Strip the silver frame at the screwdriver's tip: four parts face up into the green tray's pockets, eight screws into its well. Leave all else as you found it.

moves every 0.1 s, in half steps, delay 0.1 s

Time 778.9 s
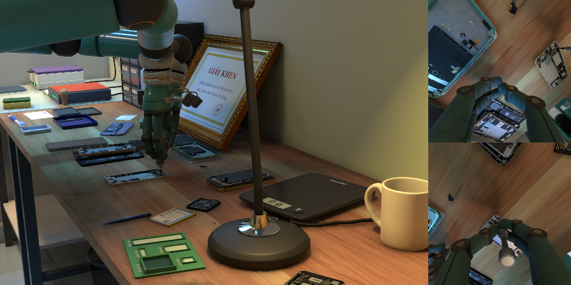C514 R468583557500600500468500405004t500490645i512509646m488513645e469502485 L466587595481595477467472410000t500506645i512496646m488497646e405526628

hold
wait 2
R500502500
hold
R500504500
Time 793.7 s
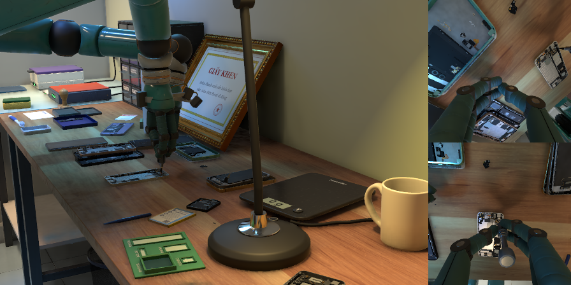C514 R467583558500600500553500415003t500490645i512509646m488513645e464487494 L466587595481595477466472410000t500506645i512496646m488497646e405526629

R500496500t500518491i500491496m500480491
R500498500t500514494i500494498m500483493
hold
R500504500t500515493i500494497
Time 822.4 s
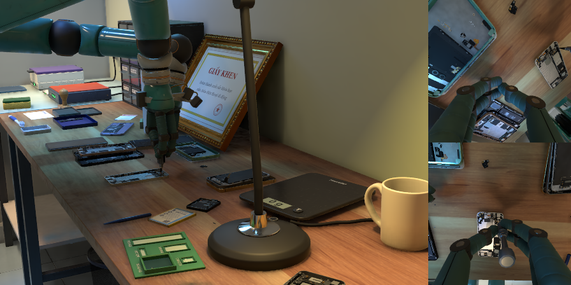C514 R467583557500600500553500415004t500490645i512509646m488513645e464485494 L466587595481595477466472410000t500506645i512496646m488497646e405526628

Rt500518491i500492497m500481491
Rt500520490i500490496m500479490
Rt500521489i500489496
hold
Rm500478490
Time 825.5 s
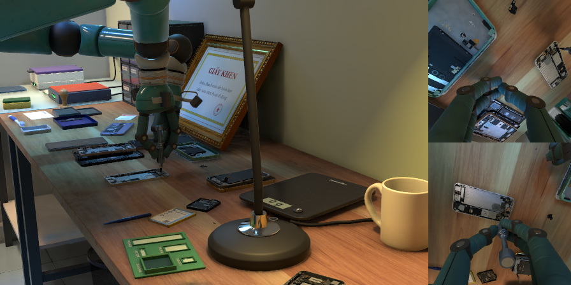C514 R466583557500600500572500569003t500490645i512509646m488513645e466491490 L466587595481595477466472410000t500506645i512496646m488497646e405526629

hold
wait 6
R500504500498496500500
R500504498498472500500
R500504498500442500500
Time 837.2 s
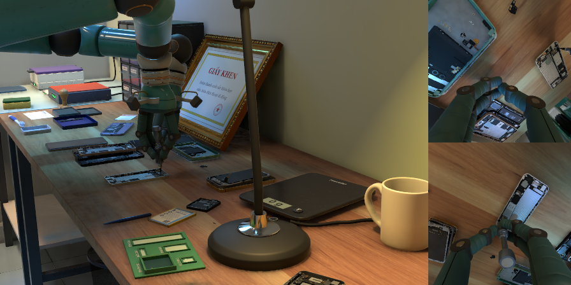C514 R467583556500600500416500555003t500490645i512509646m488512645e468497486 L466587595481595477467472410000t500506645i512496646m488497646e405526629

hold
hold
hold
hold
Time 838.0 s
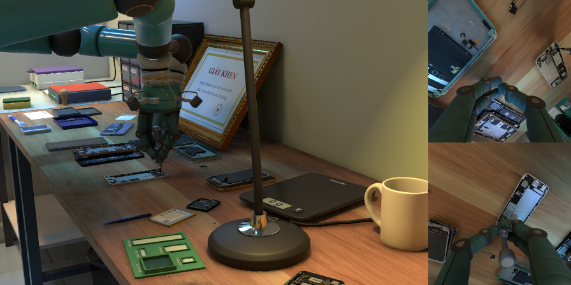C514 R467583556500600500416500555003t500490645i512509646m488512645e468497486 L466587595481595477466472410000t500506645i512496646m488497646e405526628

hold
R500504500500470500500
R502504500500438500500
R504504499498416500500e501504504
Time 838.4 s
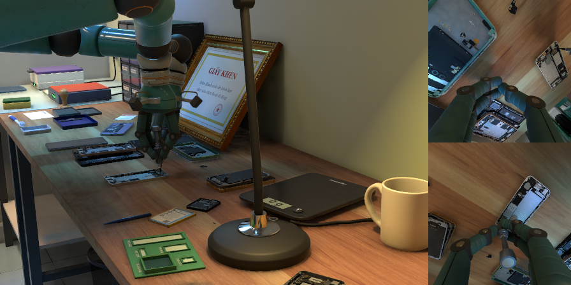C514 R467583556500600500409500542003t500490645i512509646m488512645e468497486 L466587595481595477466472410000t500506645i512496646m488497646e405526628

R504504501498402500500
R503504504500396500500
R502504502500394500500e502510500
R502504502498394498500
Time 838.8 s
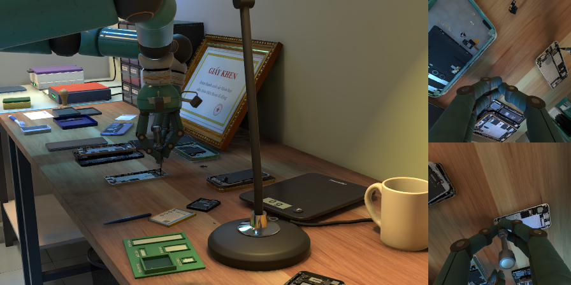C514 R468584556500600500407500464003t500490645i512509646m488512645e469499486 L466587595481595477467472410000t500506645i512496646m488497646e405526628

R501502504500396498500
R499502504500396500500e502510500
R500502502500402500500
R500502502500438500500
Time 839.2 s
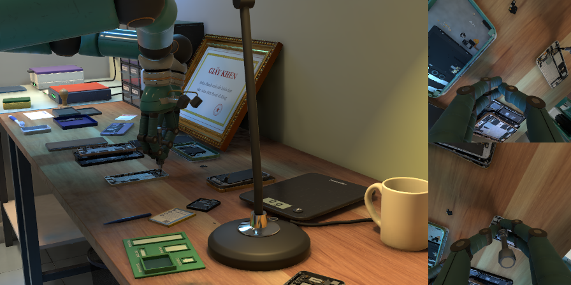C514 R468584557500600500449500414003t500490645i512509646m488512645e469501486 L466588595481595477466472410000t500506645i512496646m488497646e405526628

hold
R500502500500496500500
hold
hold
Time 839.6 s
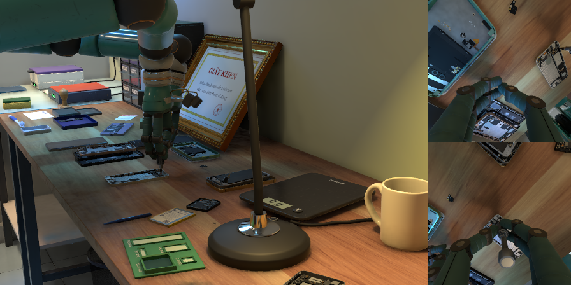C514 R468584557500600500467500406003t500490645i512509646m488513645e469502486 L466587595481595477466472410000t500506645i512496646m488497646e405526629

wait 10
R500496500
R500492500
Rt500519490i500492496m500480490
Rt500514493i500495498m500483492
hold
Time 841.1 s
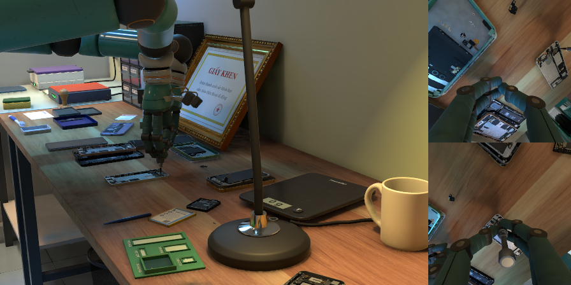C514 R468583557500600500466500406003t500490645i512509646m488513645e469501486 L466587595481595477466472410000t500506645i512496646m488497646e405526628

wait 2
R500502500
R500504500
R500504500
R500504500
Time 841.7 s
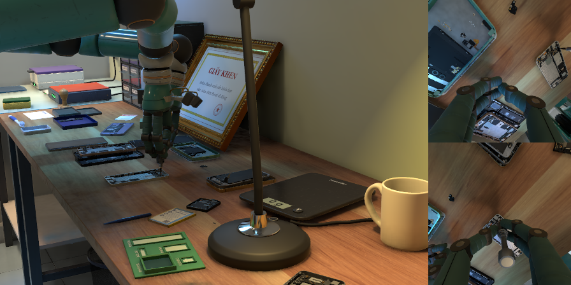C514 R468583557500600500466500406004t500490645i512509646m488513645e469502486 L466587595481595477466472410000t500506645i512496646m488497646e405526629

R500504500
hold
hold
hold
hold
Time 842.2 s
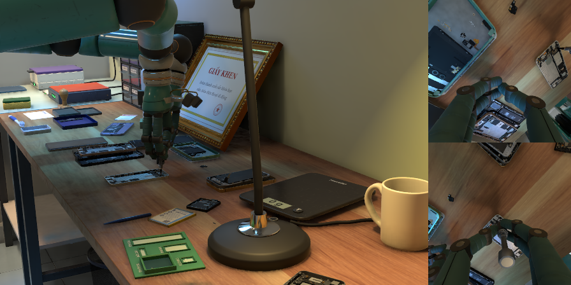C514 R468584557500600500466500406004t500490645i512509646m488513645e469502486 L466587595481595477467472410000t500506645i512496646m488497646e405526629

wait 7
R500496500
R500492500e498488500
R500492500
hold
R502500498
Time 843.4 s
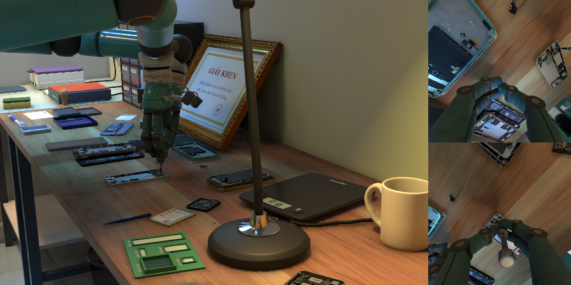C514 R468582557500600500466500406004t500490645i512509646m488513645e469500486 L466587595481595477466472410000t500506645i512496646m488497646e405526629

R501500496
hold
R500502500
R500504500
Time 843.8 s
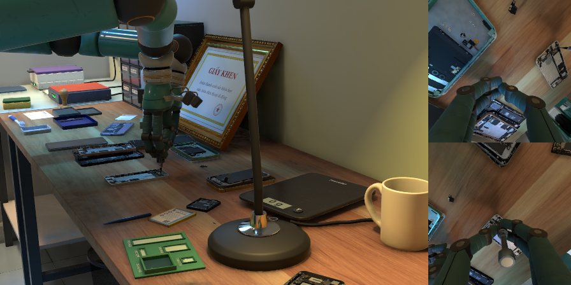C514 R468583556500600500466500406004t500490645i512509646m488513645e469500485 L466587595481595477466472410000t500506645i512496646m488497646e405526629

R500506500
hold
R500504500
Rt500517491i500493497m500482491
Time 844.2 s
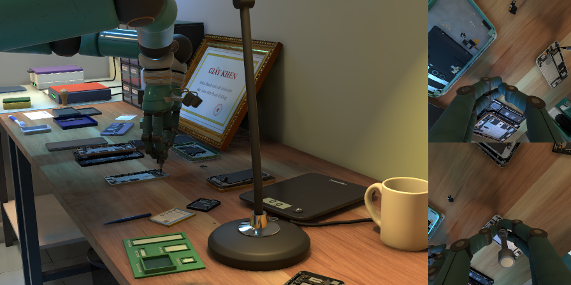C514 R468583556500600500466500406004t500490645i512509646m488513645e469501485 L466587595481595477466472410000t500506645i512496646m488497646e405526629

Rt500519490i500491496m500480490
Rt500521489i500490496m500478490
hold
hold
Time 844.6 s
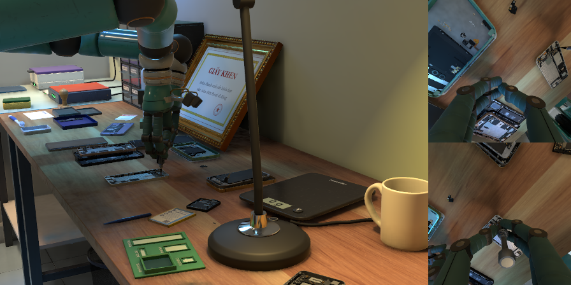C514 R468583556500600500466500406003t500490645i512509646m488513645e469501485 L466587595481595477467472410000t500506645i512496646m488497646e405526629

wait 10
R500502500
R500500500
hold
R500496500t500518491i500492497m500480491
R500492500t500514493i500495498m500483492
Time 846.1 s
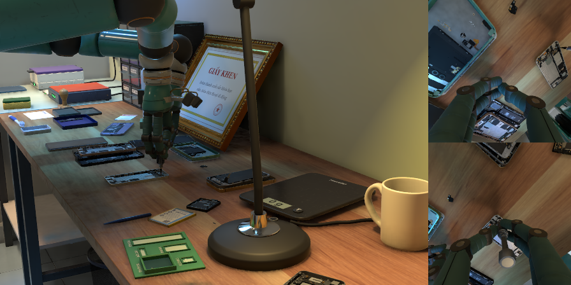C514 R468583556500600500466500406003t500490645i512509646m488513645e469501485 L466587595481595477467472410000t500506645i512496646m488497646e405526629

R500488500
R500488500500508500500
R500490498500542500500
R500496498500580500500e498490500
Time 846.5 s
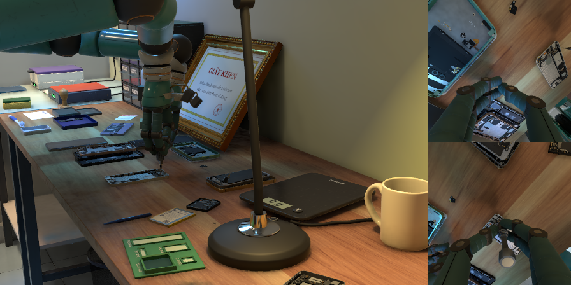C514 R468581556500600500455500411004t500490645i512509646m488513645e469500485 L466587595481595477466472410000t500506645i512496646m488497646e405526629

R500500498500598500500
R500500498500602500500t500517492i500493497m500481491e498488500
R499500496500602500500t500519490i500491496m500480490
R499498496500604500500t500521489i500489495m500478489
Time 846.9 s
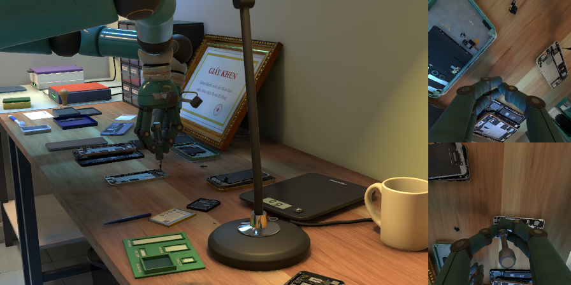C514 R468581556500600500407500464004t500490645i512509646m488513645e468498485 L466588595481595477467472410000t500506645i512496646m488497646e405526629

R500498498502604500500e498488500
R498500498502602500500i500490496
R498500498500602500500e497490505
R496502499500602502500
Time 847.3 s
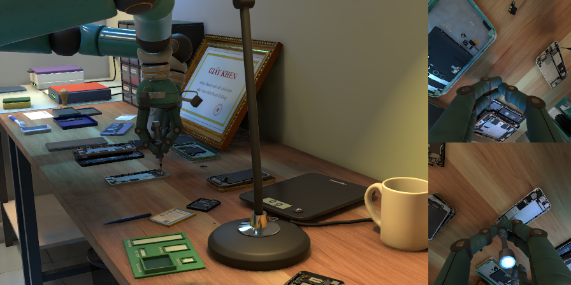C514 R467581555500600500408500538003t500490645i512509646m488513645e468496485 L466587595481595477467472410000t500506645i512496646m488497646e405526628

R498500500502604500500e495486505
R498502500502604500500
R498498502500602500500
R496498503500602502500e497490505
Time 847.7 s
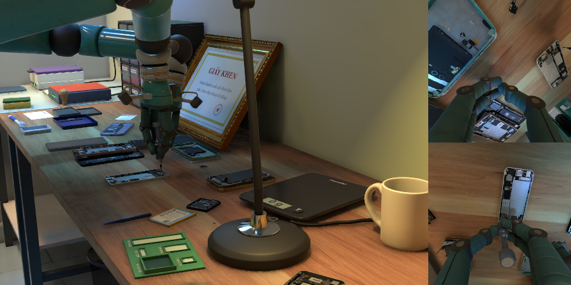C514 R467581555500600500451500587003t500490645i512509646m488513645e467494486 L466587595481595477467472410000t500506645i512496646m488497646e405526628

R496500503502604500500
R498500500502596500500e495486509
R500498502500560500500
R500500500500522500500
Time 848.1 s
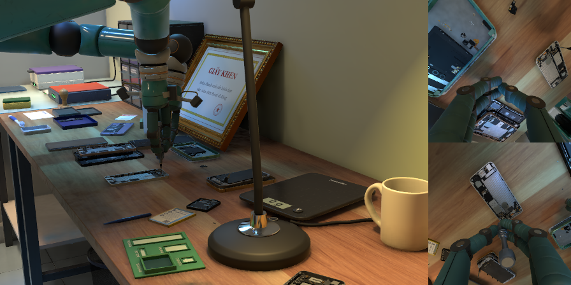C514 R467580556500600500519500598003t500490645i512509646m488513645e467491487 L466587595481595477466472410000t500506645i512496646m488497646e405526629

Rt500518491i500492497m500480491
R500498500t500514493i500495498m500483492
hold
hold
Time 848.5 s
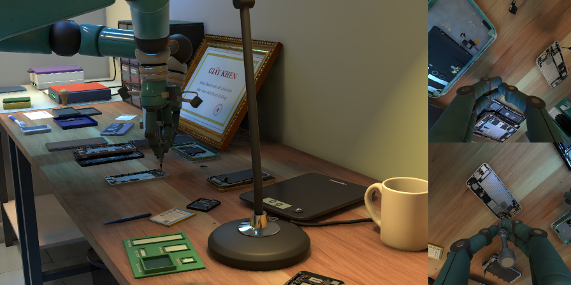C514 R466581556500600500523500597004t500490645i512509646m488513645e466491488 L466587595481595477467472410000t500506645i512496646m488497646e405526628

hold
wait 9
R500476498
R501454494500504500500
R502458477500514500500
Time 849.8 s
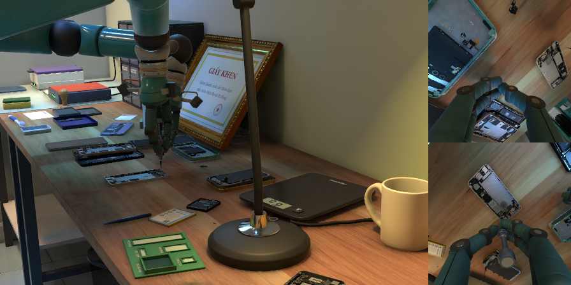C514 R467576555500600500524500597004t500490645i512509646m488513645e466489486 L466587595481595477467472410000t500506645i512496646m488497646e405526628

R503478459500526500500
R503492447500534502500
R504496440500536502500
R504500440500536500500e491488447
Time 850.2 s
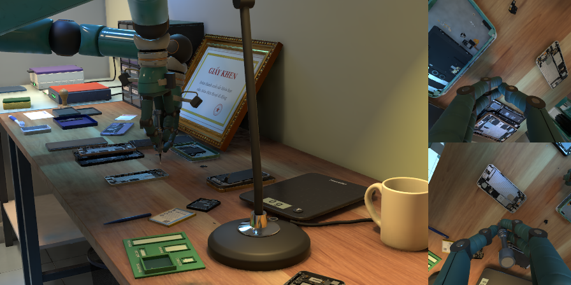C514 R467573545500600500545500589004t500490645i512509646m488513645e465486475 L466587595481595477467472410000t500506645i512496646m488497646e405526628

R502500441500538500500e489488447
R502500439500538500500e489494443
R504500439500536500500e487496443
R504500440498536500500
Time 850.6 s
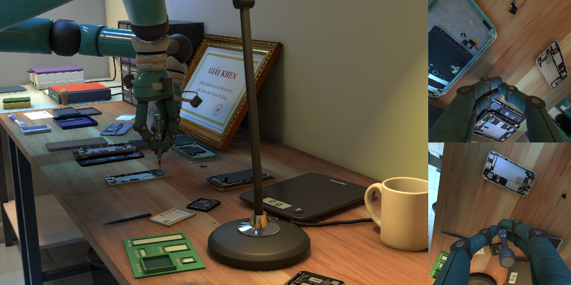C514 R468573532500600500568500573004t500490645i512509646m488513645e462484463 L466587595481595477467472410000t500506645i512496646m488497646e405526629

R504500440498536500500
R504500440500538500500
R504500439500538500500
R502500439500536500500
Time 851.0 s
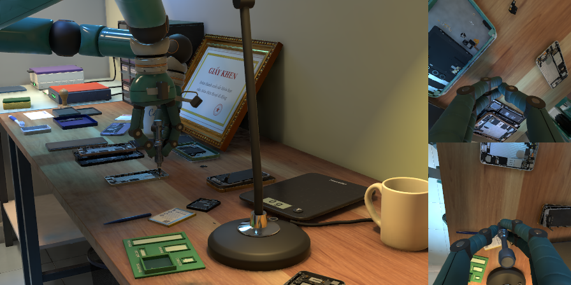C514 R469573521500600500584500555004t500490645i512509646m488513645e460485454 L466587595481595477466472410000t500506645i512496646m488497646e405526629

R502500439500536500500
R504500439500538500500
R504500440500536500500
R504500440498536500500e469506448
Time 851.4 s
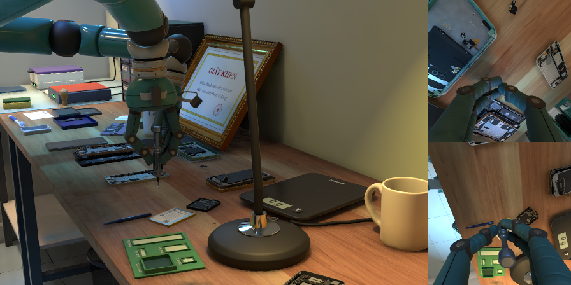C514 R470573506501600500596499527004t500490645i512509646m488513645e453487438 L466587595481595477467472410000t500506645i512496646m488497646e405526629

R502500439498536502500e465504449
R502500439500536500500
R502500439500538500500
R504500440500538500500
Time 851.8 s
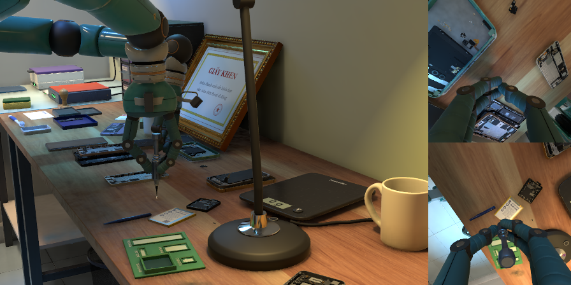C514 R470573493500600500600500499004t500490645i512509646m488513645e445490427 L466587595481595477467472410000t500506645i512496646m488497646e405526629

R504502440500536500500
R502502439498536500500
R502500439498536500500
R504498439500538500500
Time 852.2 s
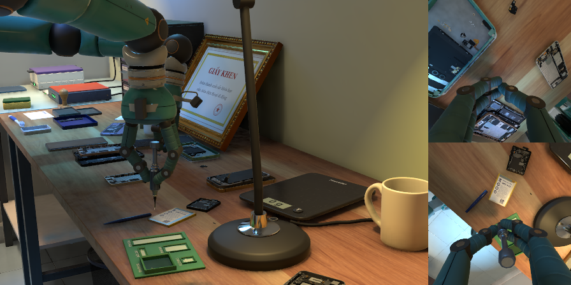C514 R471573482500600500597500476004t500490645i512509646m488513645e438493420 L466587595481595477467472410000t500506645i512496646m488497646e405526629

R504500440500538500500
R502500441500536500500
R502500441500536500500
R502500439500536500500
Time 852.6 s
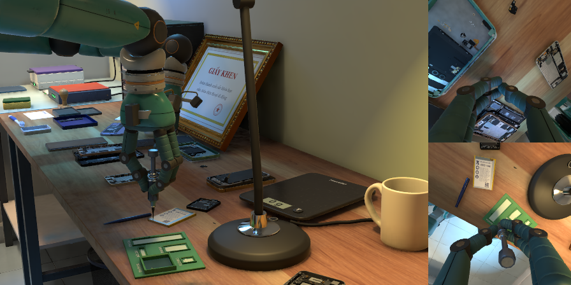C514 R472573467500600500585500447004t500490645i512509646m488513645e426498410 L466587595481595477467472410000t500506645i512496646m488497646e405526629

R504500439500536500500
R502502441500538500500e460522478
R503506445498536500500
R502518463498522500500
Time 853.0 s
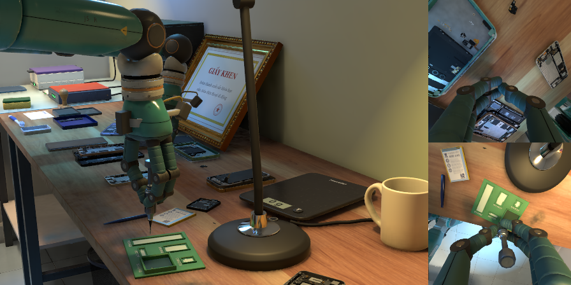C514 R473573455500600500567500426004t500490645i512509646m488513645e418502406 L466587595481595477467472410000t500506645i512496646m488497646e405526628

R501530482500510500500
R501524496
hold
R500500500
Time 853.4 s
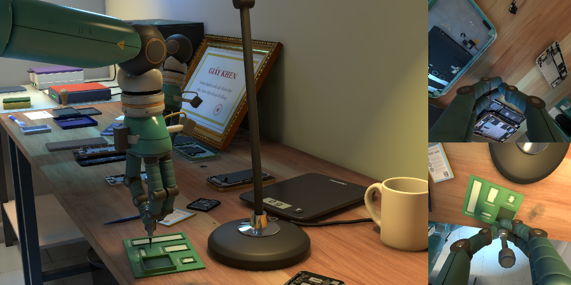C514 R473577452500600500564500423004t500490645i512509646m488513645e417502406 L466587595481595477467472410000t500506645i512496646m488497646e405526628

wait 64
R500506498
R499512496
R499514496
R500514500
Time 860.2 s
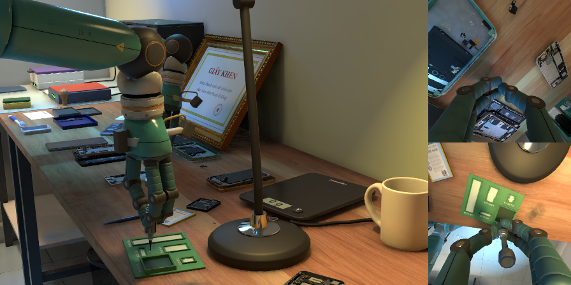C514 R473579452500600500564500423004t500490645i512509646m488513645e417502406 L466587595481595477467472410000t500506645i512496646m488497646e405526628

R500514500
R500512500
R500508500
R500506500
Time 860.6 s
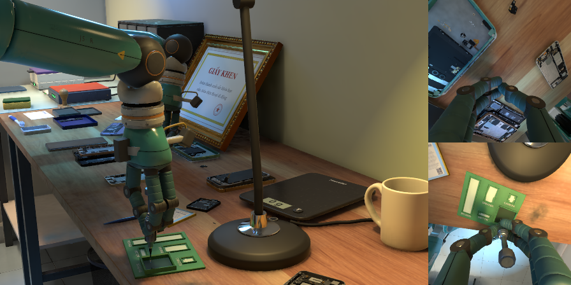C514 R473582452500600500564500423004t500490645i512509646m488513645e418502406 L466587595481595477467472410000t500506645i512496646m488497646e405526628

R500504500
R500504500
hold
hold
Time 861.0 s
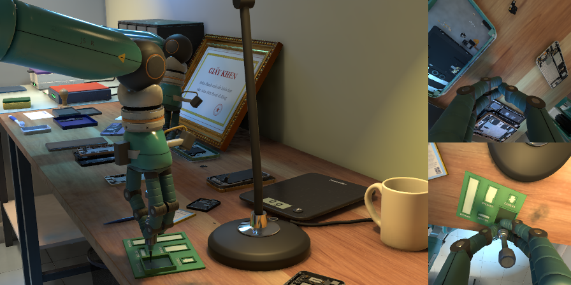C514 R473582452500600500564500423004t500490645i512509646m488513645e418502406 L466587595481595477466472410000t500506645i512496646m488497646e405526628

Rt500517492i500493497m500482492
Rt500520490i500490496m500479490
R500500500t500521489i500489496
R500496500m500478490
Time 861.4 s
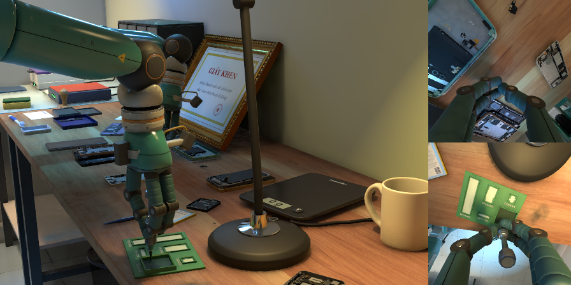C514 R473582452500600500564500423003t500490645i512509646m488513645e418502406 L466587595481595477467472410000t500506645i512496646m488497646e405526628

R500490500t500517491i500492497m500481491
R500484500t500514494i500495498m500483493
R500478500
R500474500e493508497
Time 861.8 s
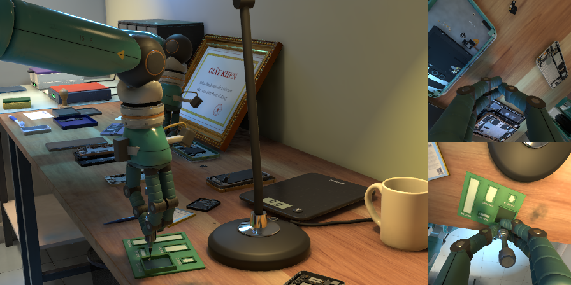C514 R473580452500600500564500423004t500490645i512509646m488513646e417502406 L466587595481595477467472410000t500506645i512496646m488497646e405526628

R500480500t500515493e493506497
Re498504498
R498498500
hold
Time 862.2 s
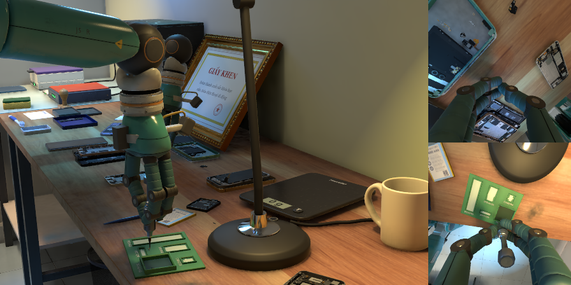C514 R473577452500600500564500423004t500490645i512509646m488513646e416503405 L466587595481595477466472410000t500506645i512496646m488497646e405526628

hold
hold
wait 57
R488498500
R474498500
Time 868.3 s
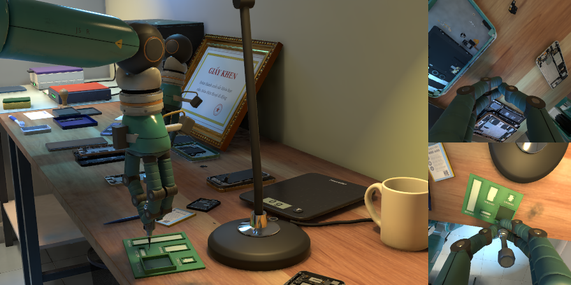C514 R472577452500600500564500423004t500490645i512509646m488513646e415503405 L466587595481595477467472410000t500506645i512496646m488497646e405526628

R469496499
R473496498
R484498501
hold
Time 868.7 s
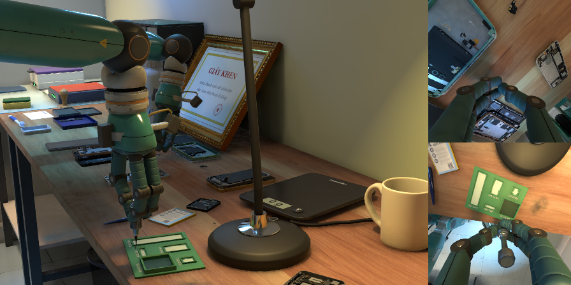C514 R467576452500600500564500423004t500490645i512509646m488513646e411504403 L466587595481595477467472410000t500506645i512496646m488497646e405526628

hold
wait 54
Rt500516492m500484493
hold
hold
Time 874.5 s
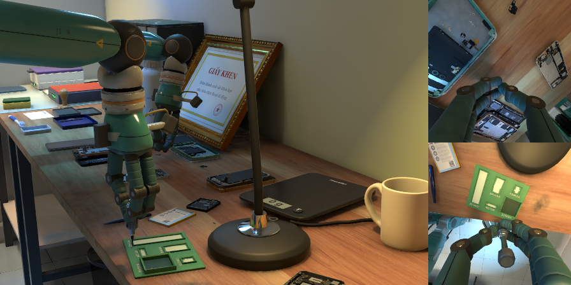C514 R466576452500600500564500423004t500490645i512509646m488513646e411504403 L466587595481595477467472410000t500506645i512496646m488497646e405526628

hold
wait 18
R501500518500516500500
R502500538500530500500
R502500546500536500500
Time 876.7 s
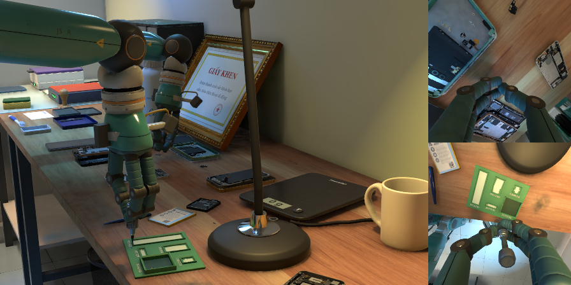C514 R466576453500600500561500420004t500490645i512509646m488513646e412504404 L466587595481595477466472410000t500506645i512496646m488497646e405526628

R500500547500538500500e537490516
R502498548500538500500e537492514
R502498548500538500500
R502498546500538500500
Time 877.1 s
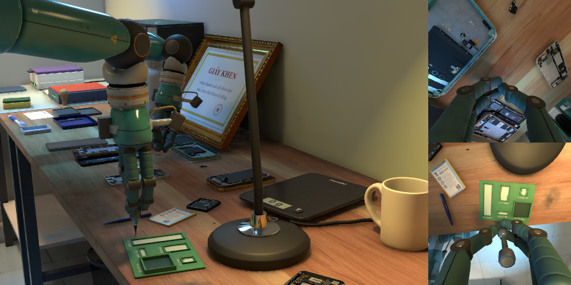C514 R467576464500600500533499406004t500490645i512509646m488513646e423500408 L466587595481595477466472410000t500506645i512496646m488497646e405526628

R502500546500536500500
R502500546502536500500
R501500540502532500500
R500500524500520500500
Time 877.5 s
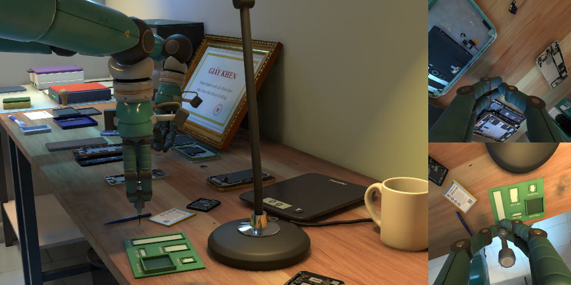C514 R467576474500600500507500400004t500490645i512509646m488513646e431497413 L466587595481595477467472410000t500506645i512496646m488497646e405526628

hold
hold
hold
hold
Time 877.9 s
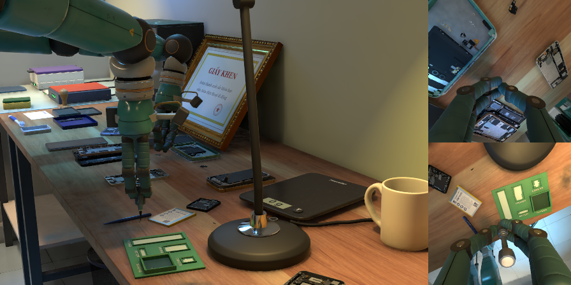C514 R467576476500600500501500400004t500490645i512509646m488513646e432496414 L466587595481595477466472410000t500506645i512496646m488497646e405526628

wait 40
Ri500494497
hold
hold
hold
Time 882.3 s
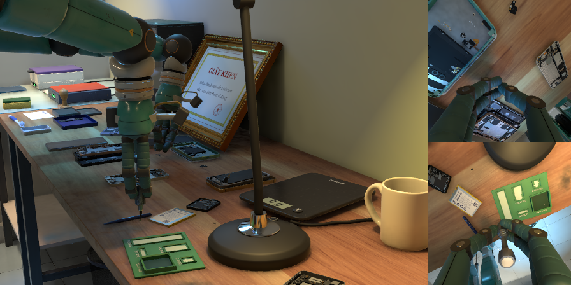C514 R467576476500600500502500400004t500490645i512509646m488513646e432496414 L466587595481595477467472410000t500506645i512496646m488497646e405526628

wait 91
Ri500495498
hold
hold
hold
hold
hold
hold
hold
hold
hold
hold
hold
hold
hold
hold
hold
hold
hold
hold
hold
hold
hold
hold
hold
hold
hold
R502490524500496500500
R502482550500492500500
R503486581500486500500
